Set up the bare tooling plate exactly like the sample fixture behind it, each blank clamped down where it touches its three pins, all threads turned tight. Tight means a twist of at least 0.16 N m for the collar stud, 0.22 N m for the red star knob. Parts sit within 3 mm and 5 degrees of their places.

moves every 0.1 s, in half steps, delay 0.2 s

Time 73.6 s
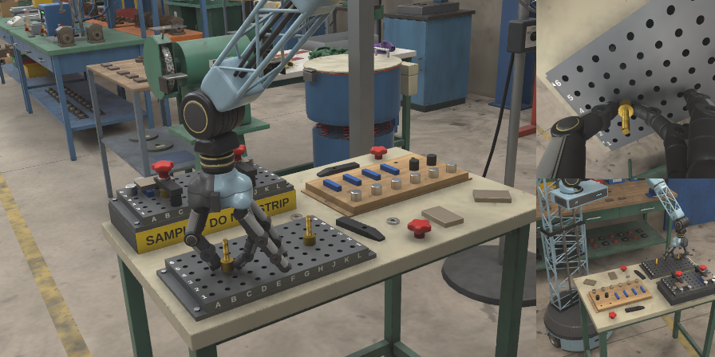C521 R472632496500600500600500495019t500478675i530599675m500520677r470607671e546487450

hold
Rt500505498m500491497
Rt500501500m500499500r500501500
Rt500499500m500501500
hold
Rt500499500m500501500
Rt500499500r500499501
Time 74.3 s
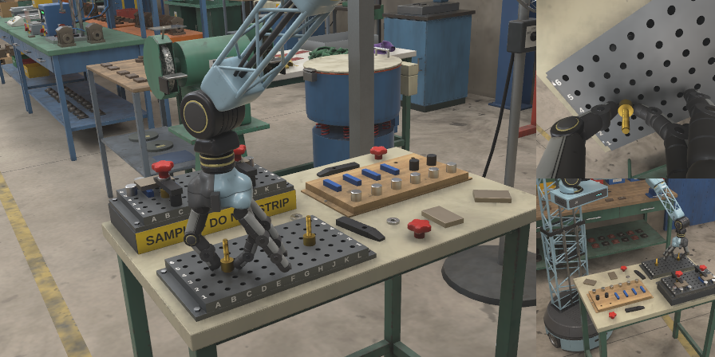C521 R472632495500600500600500495022t500477676i530599675m500522678r470607671e546487450

Rt500497500m500502500r500498502
Rr500499501
Ri500502499r500501499
Ri500514492m500502500r500510493
R502500502500482500500t500499500i500515491r500512491
R502502502500444500500t500499500i500513491r500511492
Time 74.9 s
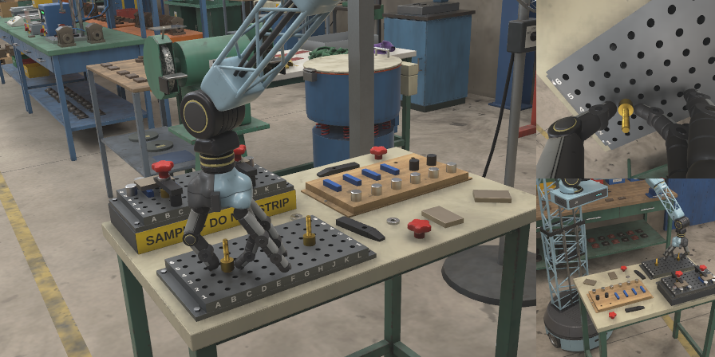C521 R472632495500600500600500496027t500473676i530599675m500524678r470607671e546487450

R500500502500414500500i500507495m500501500r500505496e479436586
R498498500500404500500t500499500i500513489r500505496
R496496501500398502500r500505496
R500498498500400500500i500510492
R501498496500404500500r500505496
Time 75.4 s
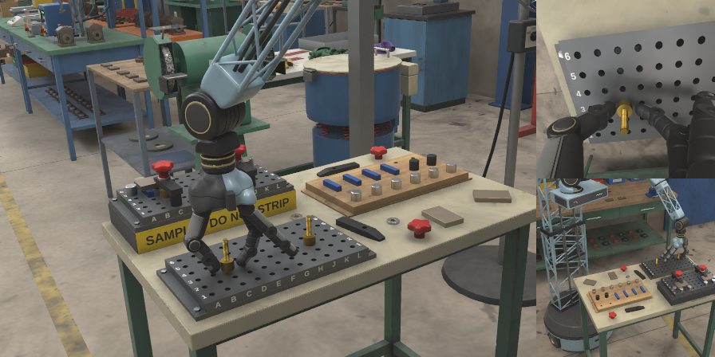C521 R472632496500600500589500545030t500473675i530614666m500526678r470615665e543479462

R500498500500404500500i500504496r500505495
R501500504500402500500i500502498
R500498502500400500500r500504496
R500498500500398500500
R500498500500396498500
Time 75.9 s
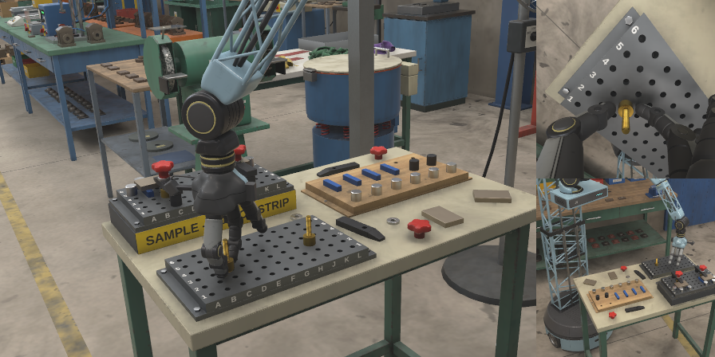C521 R472632496500600501520500598030t500472676i530624657m500526678r470620661e541474472

R502500502500396498500
R500500500498396500500
R500498500498394500500r500505496
R502498502500390500500
R502500500500390500500
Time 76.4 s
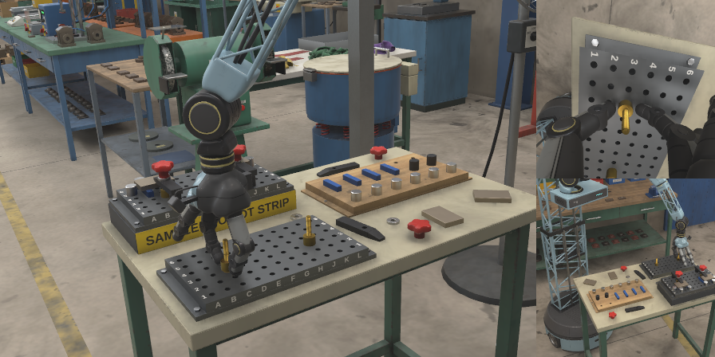C521 R472633495500600500432500573030t500472676i530625657m500526678r470621661e541471484

R500500500500390500500r500501499
R500500500500390500500
R502500502500390500500
R502500500500392498500
R500500500500392498500
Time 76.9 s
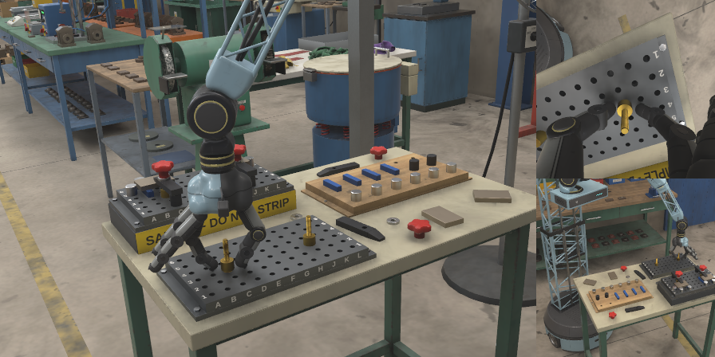C521 R472632495500600500402500481030t500472676i530625657m500526678r470625657e541470497

R500500500500394500500
R502498502498396500500
R502498502498396500500
R500500500500396500500
R500500498500398500500
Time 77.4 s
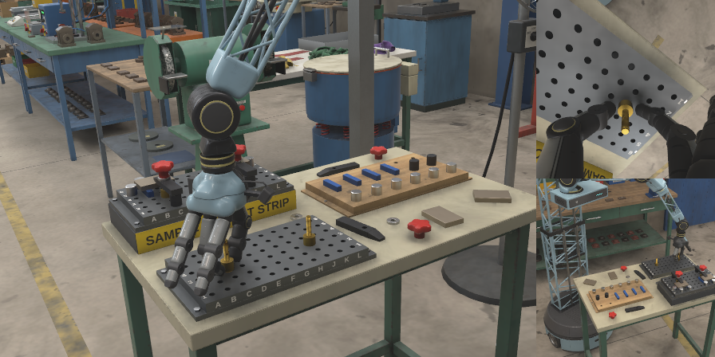C521 R472632495500600500461500408030t500472676i530625657m500526678r470625657e542472509

R500500498500400500500
R500500502500402500500
R500500502500402500500
R500500500500404500500
R502500498498406500500
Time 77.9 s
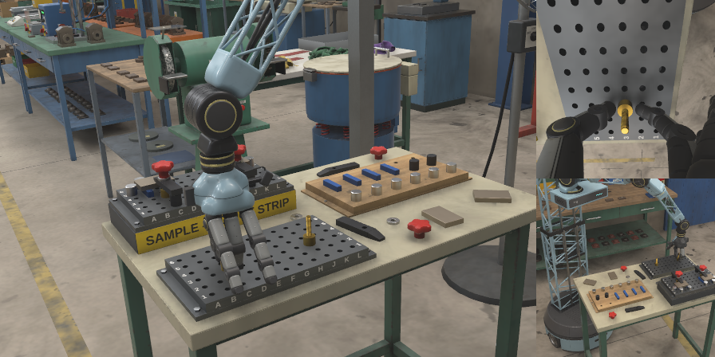C521 R472632495500600500551500414030t500472676i530625657m500526678r470625657e543475520

R502500500498404500500e512530550
R502500500500400500500e523550575
R500502500500406500500e528568584
R500500502500442500500
Re507518523
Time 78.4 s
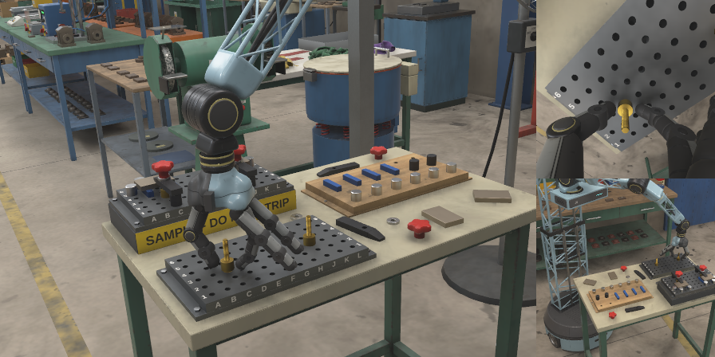C521 R472632495501600500599500486030t500472676i530625657m500526678r470625657e546483533

hold
hold
Rt500501500m500498500
Rt500504500m500495500
hold
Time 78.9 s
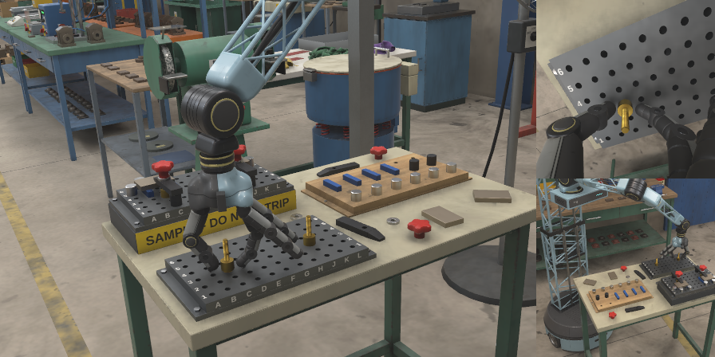C521 R472632495500600501599500512030t500472676i530625657m500526678r470625657e549489540

R500500500t500504500m500496500
Rt500501500m500498499
Rt500505498i500496504m500492497r500497503
Rt500509497i500493506m500485495r500493506
Rt500510496i500493506m500484494r500493506
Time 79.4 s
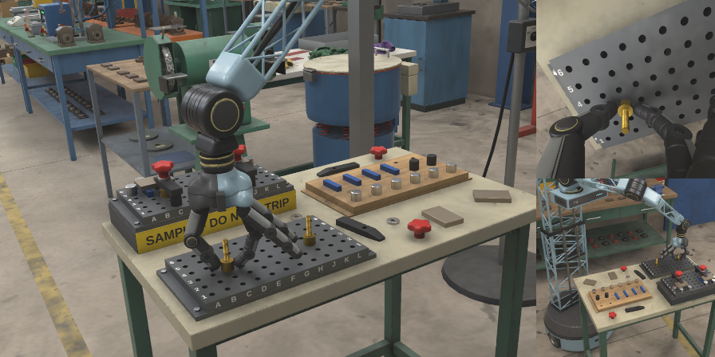C521 R472632495500600500599500512023t500475676i530625657m500522678r470625657e549489540

R500500500500510500500t500510496i500492506m500484494r500492506e497490494
R500500500500544500500t500511497i500492506r500492506
R500498500500580500500t500510497i500492506r500492506
R500498500500596502500i500492505r500492505
R500498500500598502500i500492505r500492505e467426395
